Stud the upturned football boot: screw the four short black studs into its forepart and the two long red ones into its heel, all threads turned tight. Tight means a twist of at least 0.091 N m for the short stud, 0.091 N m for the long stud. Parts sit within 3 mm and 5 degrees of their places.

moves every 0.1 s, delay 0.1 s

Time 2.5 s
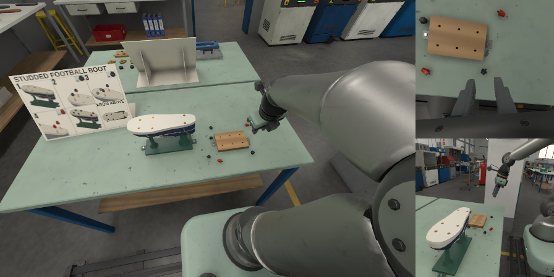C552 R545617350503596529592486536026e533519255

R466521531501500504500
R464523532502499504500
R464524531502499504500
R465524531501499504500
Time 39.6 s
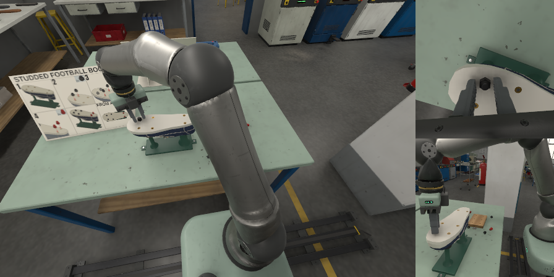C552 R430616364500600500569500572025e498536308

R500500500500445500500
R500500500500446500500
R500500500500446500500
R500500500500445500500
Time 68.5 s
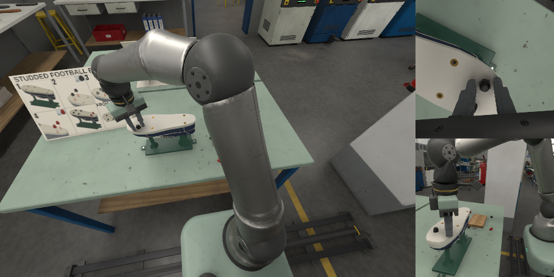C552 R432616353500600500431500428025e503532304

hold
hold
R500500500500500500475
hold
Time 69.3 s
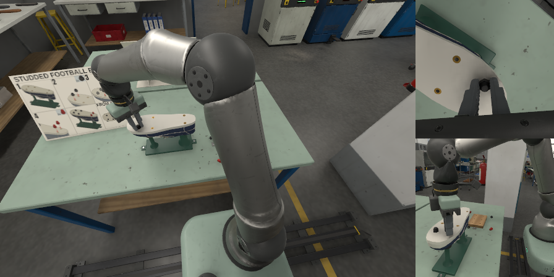C552 R432616353500600500431500428015e503532303

R500500500500530500500
R500500500500543500500
R500500500500552500500
R500500500500554500500
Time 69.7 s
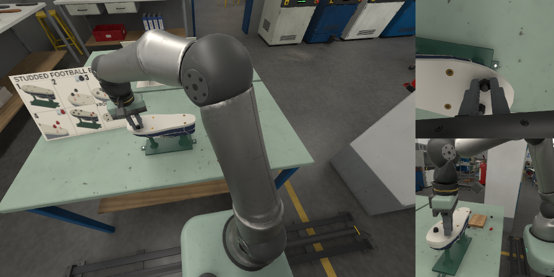C552 R432616353500600500402500481015e502531301

R500500500500554500500
R500500500500555500500
R500500500500555500500
R500500500500555500500
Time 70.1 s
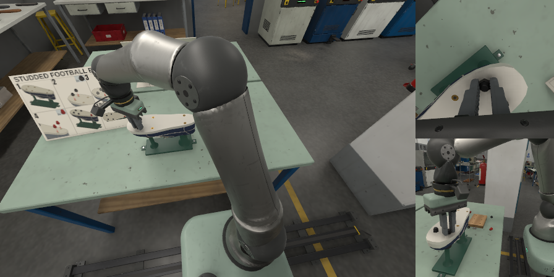C552 R432616353500600500420500560015e499531298

R501500500500554500500e492499491
R501500500500554500500
R501500500500555500500
R501500500500555500500
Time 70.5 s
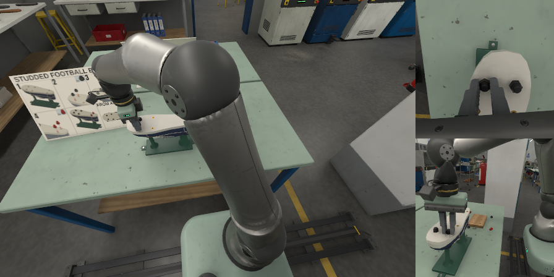C552 R432616353500600500490500599015e496531295

R501500500500555500500
R501500500500555500500
R501500500500555499500
R501500500500554499500
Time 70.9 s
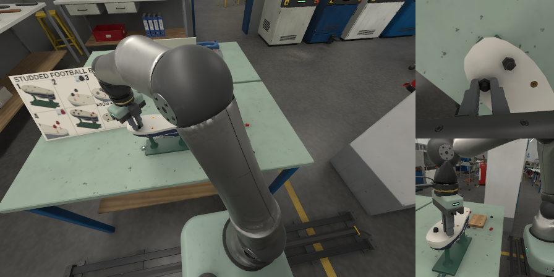C552 R432616353500600500567500574015e494531292

R501500500500554500500
R501500500500555500500e492502492
R500500500500555500500
R500500500500555500500
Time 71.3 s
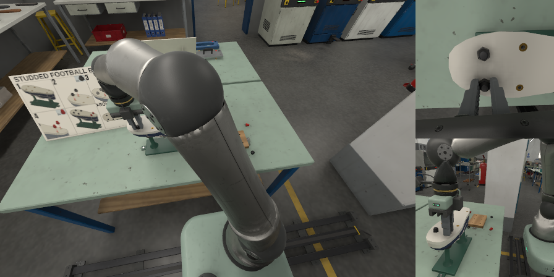C552 R432616353500600500600500500015e491532289

R500500500500555500500
R500500500500554500500
R500500500500554500500
R500500500500555500500
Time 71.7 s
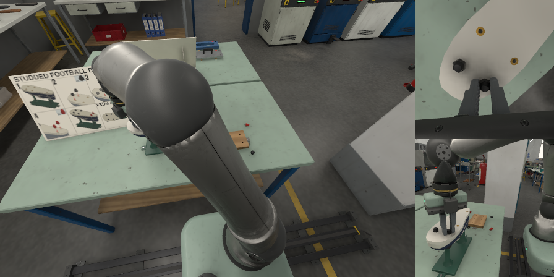C552 R432616353500600500567500426015e487532286

R500500500500555500500e490503490
R500500500500554500500
R500500500500554500500
R500500500500554500500
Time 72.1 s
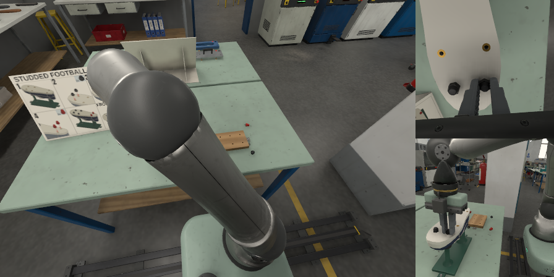C552 R432616353500600499491499400015e483534283

R500500500500550500500
R500500500500541500500
R500500500500528500500
R500500500500513500500
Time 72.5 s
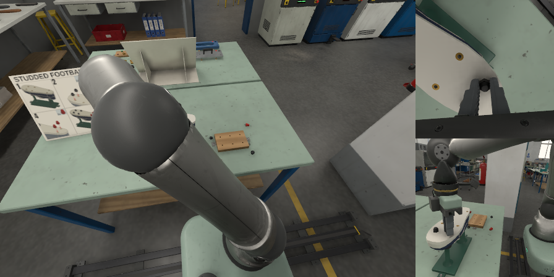C552 R432616353499600500435499424015e481535280

hold
hold
R500500500500500500510
hold
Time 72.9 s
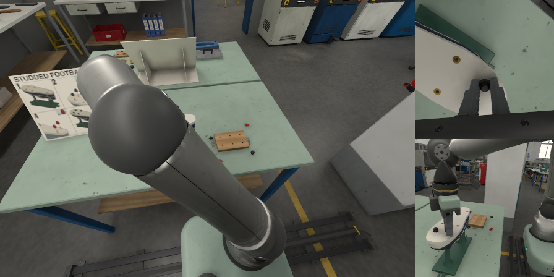C552 R432616353499600500432499426025e480535280

R500500500500498500500
R500500500500489500500
R500500500500478500500
R500500500500463500500
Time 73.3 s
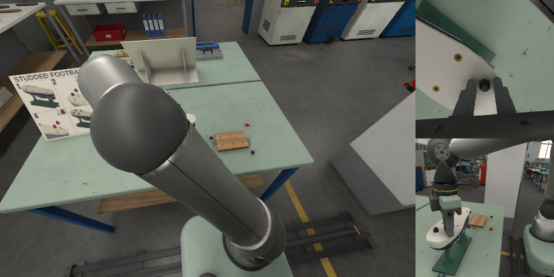C552 R432616353500600500446499416025e481535281

R500500500500451500500
R500499501500447500500e507497506
R500499500500446500500
R500500499500445500500
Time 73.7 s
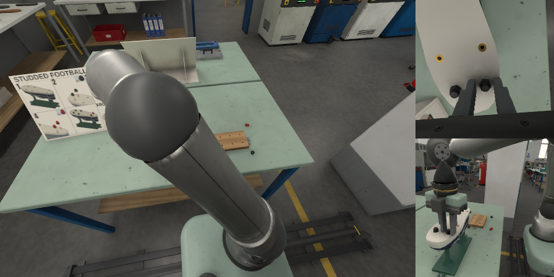C552 R432616353500600499521499402025e485533284

R501500500500445500500
R500500500500445500500
R500500500500446500500
R500500500500446500500
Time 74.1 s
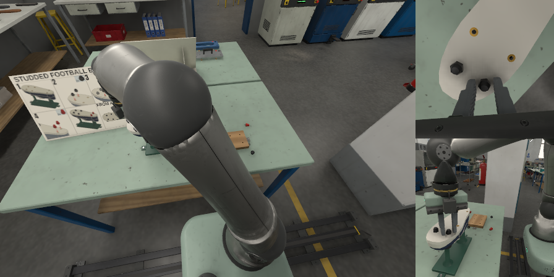C552 R432616353500600500586500450025e489532287

R500500500500445500500
R500500500500445500500
R500500500500446500500
R500500500499446500500
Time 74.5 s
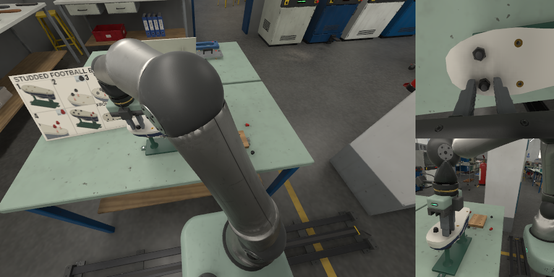C552 R432616353500600500595500530025e492531291

R500500500499445500500e504500505
R500500500500445500500
R500500500500445500500
R500500501500446500500
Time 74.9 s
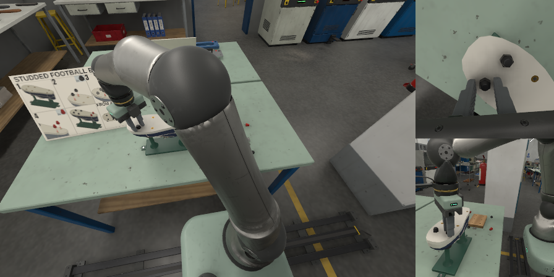C552 R432616353500600500541500591025e495531293

R500500500500446500500
R500500499500445500500
R500500500500445500500
R499500500500445500500
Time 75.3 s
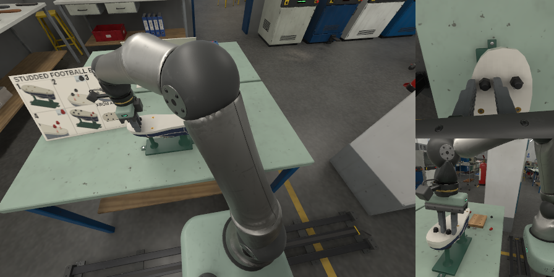C552 R432616353500600500460500592025e497531296

R500500500500446500500
R500500501500446500500
R500500500500446500500e504500505
R500500500500445500500
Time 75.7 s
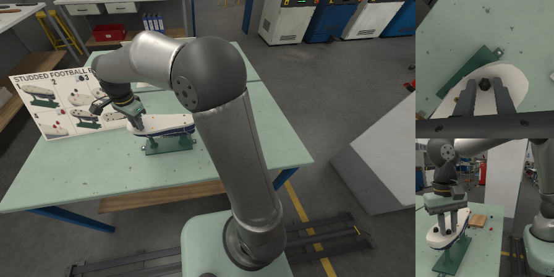C552 R432616353500600500406500533025e500531299

R500500499500445500500
R500501500500445500500
R500500500499447500500
R500500500500455500500
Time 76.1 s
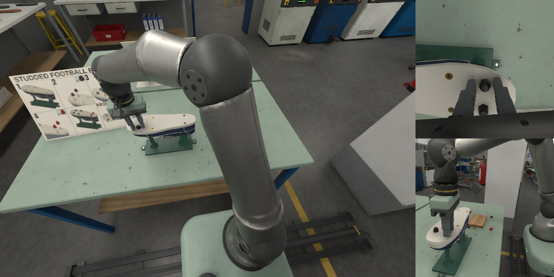C552 R432616353500600500412500452025e503532303

R500500500500465501500
R500500500500480501500
R500500501500493500500
hold
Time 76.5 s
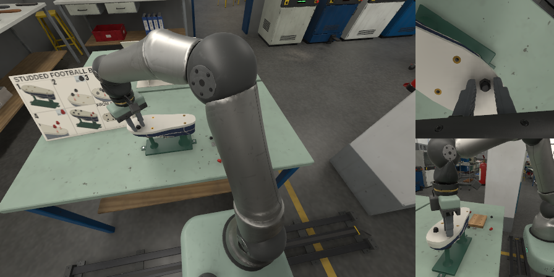C552 R432616353500600500433500426025e504532304

hold
R500500500500501500475
hold
hold
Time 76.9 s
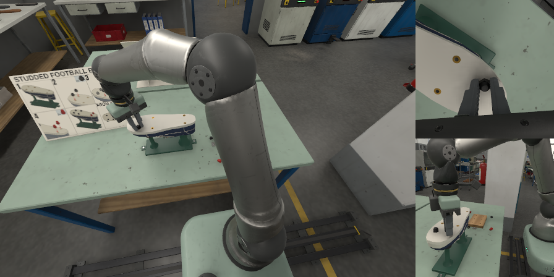C552 R432616353500600500433500426015e504532304

hold
R500500500500501500500
R500500500500510500500
R500500500500522500500
R500500500500536500500
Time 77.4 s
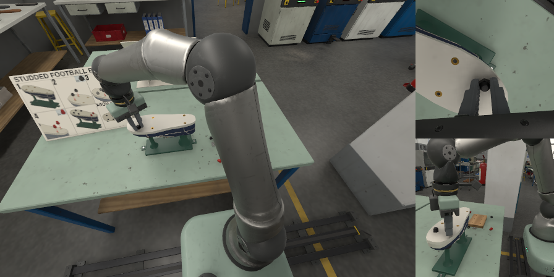C552 R432616353500600500421500438015e503532304

R500500500500547500500e493498490
R500500500500552500500
R500500500500553500500
R500500500500553500500
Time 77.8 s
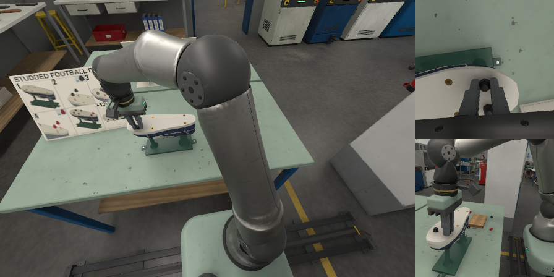C552 R432616353500600500400500509015e501531300

R500500500500553500500
R500500500500553500500
R500500500500553500500
R500500500500553500500
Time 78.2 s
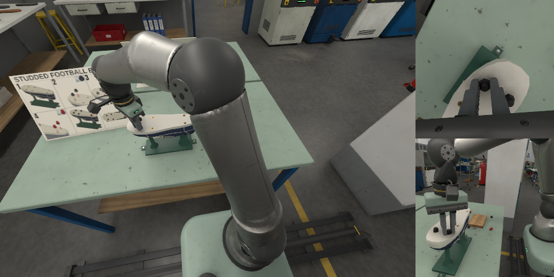C552 R432617353500600500438500578015e498531297

R500500500500553500500
R500500500500553500500
R500500500500553500500
R501500500500553500500e492501492
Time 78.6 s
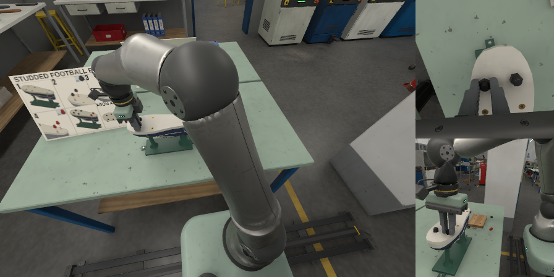C552 R432617353500600500514500599015e496531295

R501500500500553500500
R500500500500553500500
R500500500500553500500
R500500500500553500500
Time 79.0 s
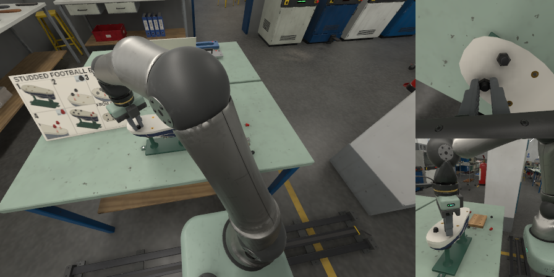C552 R432616353500600500581500558015e493531291

R500500500500553500500
R500500500500553500500
R500500500500553500500
R500500500500553500500e491502491
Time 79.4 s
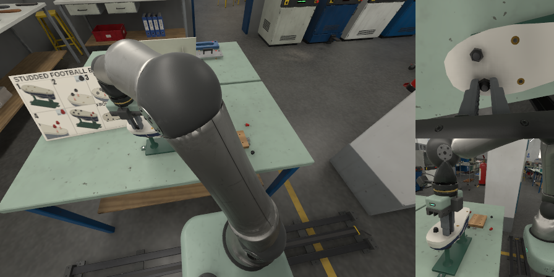C552 R432616353500600500598500481015e490532289

R500500500500553500500
R500500500500553500500
R500501500500553500500
R500501500500553500500
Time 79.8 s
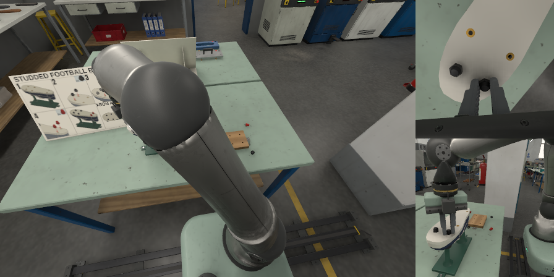C552 R432616353500600500545500411015e486533286

R500501500500553500500
R500501500500553500500
R500501500500552500500
R500501500500544500500e490504491
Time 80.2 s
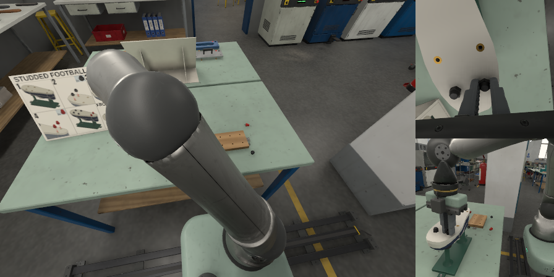C552 R432617353500600499477499403015e483534282

R500501500500536500500
R500500500500527500500
R500500500500519500500
R500500500500514499500
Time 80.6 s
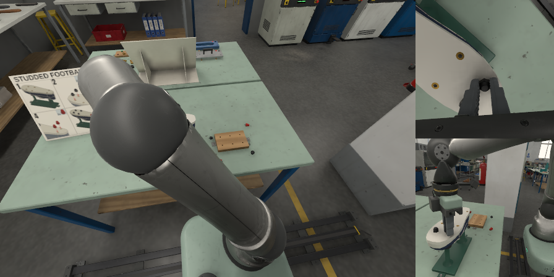C552 R432617353499600500439499421015e480535280

R500500500500510499500
R500500500500507500500
R500500500500505500500
R500500500500503500500
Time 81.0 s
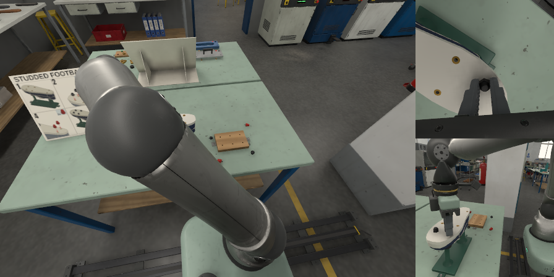C552 R432617353500600500430500428015e479535279

hold
hold
R500500500500501500511
hold
hold
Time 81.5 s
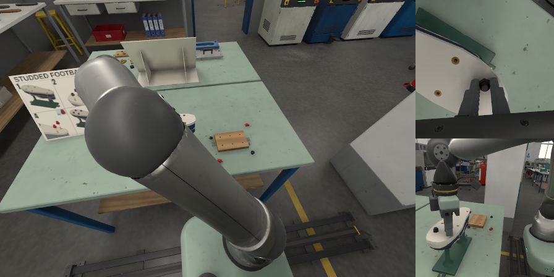C552 R432617353500600500429500429026e479535279

hold
R500499500
R500495500500499500500
R500490502500495500500
R499487505500490500500
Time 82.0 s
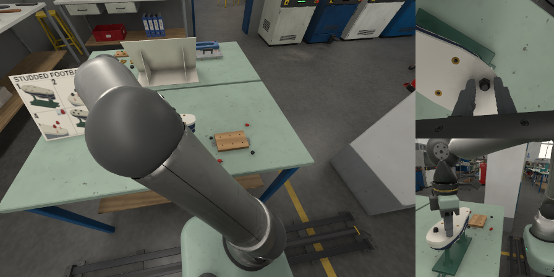C552 R432614353500600500431500427026e480535280

R498488511500483500500
R497493519500475500500
R497499523500472500500
R497504520500476500500
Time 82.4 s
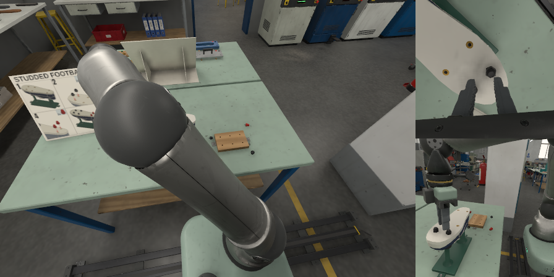C552 R431611359500600500455500411026e480537286

R498507513500483500500
R499510507500492501500
R500512502
R500510500500500500500
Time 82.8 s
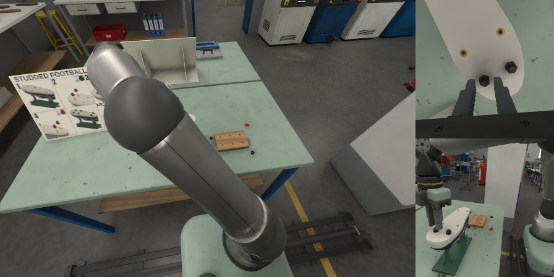C552 R430614364500600500474499403026e478539289

R499505499
R500502500
hold
hold
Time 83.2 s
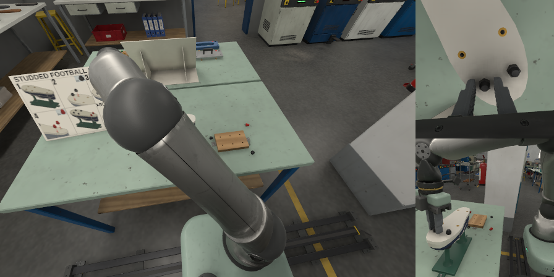C552 R430617364500600500474499403026e478539290

hold
R500499500500500500474
hold
hold
hold
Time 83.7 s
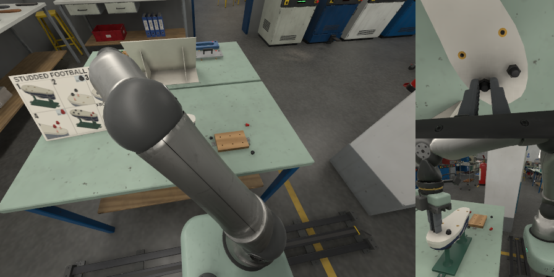C552 R430616364500600499474499403015e478539290

R500500500501501500500
R500500500501504500500
R500500500500506500500
hold
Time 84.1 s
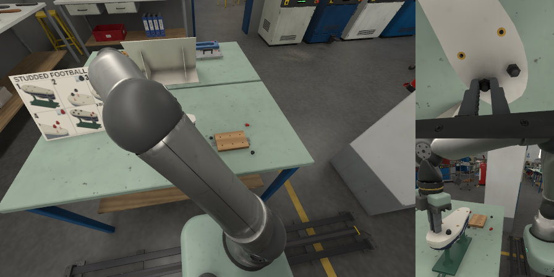C552 R430616364500600500470500405015e478539289

hold
R500500500500502500500
R500500500500503500500
hold
